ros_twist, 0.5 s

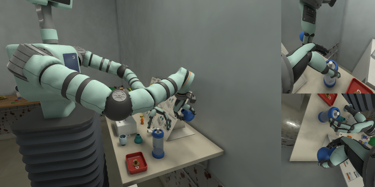R 594 -160 1095, 70 10 -71, -67 44 -60, 46, tips 13 9 105, 18 68 105, 3 68 106. L 450 -173 1060, -22 -67 -71, -95 31 -1, 73, tips 12 4 105, 18 -82 105, 4 -82 105. Base. Camera 311 -740 1403, 11 95 -30, 99 -13 -4

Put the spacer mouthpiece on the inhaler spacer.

right_twist: {linear: {x: -0.107, y: -0.012, z: 0.005}, angular: {x: -0.09, y: 0.68, z: 0.00}}
right_gripper: {position: 0.032}
right_thumb: {thumb_x: 0.000, thumb_y: 0.000, thumb_z: 0.000}
right_index: {index_x: 0.000, index_y: 0.000, index_z: 0.000}
right_middle: {middle_x: 0.000, middle_y: 0.000, middle_z: 0.000}
left_twist: {linear: {x: 0.002, y: 0.000, z: -0.089}, angular: {x: -0.29, y: 0.11, z: 0.04}}
left_gripper: {position: 0.073}
left_thumb: {thumb_x: 0.000, thumb_y: 0.000, thumb_z: 0.000}
left_index: {index_x: 0.000, index_y: 0.000, index_z: 0.000}
left_middle: {middle_x: 0.000, middle_y: 0.000, middle_z: 0.000}
cmd_vel: {linear: {x: 0.000, y: 0.000}, angular: {z: 0.000}}
